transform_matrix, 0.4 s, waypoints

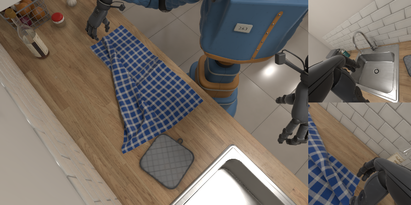R 47 -694 75, 2 -2 -100, 74 -67 3, 52, tips 16 13 123, 27 81 124, 6 81 125, -16 81 121. L 566 -28 385, 0 0 -100, -100 0 0, 96, tips 17 13 122, 29 -106 123, 6 -107 125, -18 -107 121. Camera 784 -379 990, -38 -2 -92, -6 100 0
right matrix: 0.673 0.740 0.019 0.047 0.740 -0.673 -0.020 -0.694 -0.003 0.027 -1.000 0.075; gripper: 0.052; thumb: 0.016 0.013 0.123; index: 0.027 0.081 0.124; middle: 0.006 0.081 0.125; ring: -0.016 0.081 0.121
left matrix: 0.002 -1.000 0.003 0.566 -1.000 -0.002 0.002 -0.028 -0.002 -0.003 -1.000 0.385; gripper: 0.096; thumb: 0.017 0.013 0.122; index: 0.029 -0.106 0.123; middle: 0.006 -0.107 0.125; ring: -0.018 -0.107 0.121

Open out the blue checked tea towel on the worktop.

right matrix: 0.845 0.535 0.020 0.044 0.535 -0.844 -0.032 -0.684 0.000 0.038 -0.999 0.060; gripper: 0.053; thumb: 0.016 0.012 0.123; index: 0.027 0.082 0.124; middle: 0.006 0.082 0.125; ring: -0.016 0.082 0.121
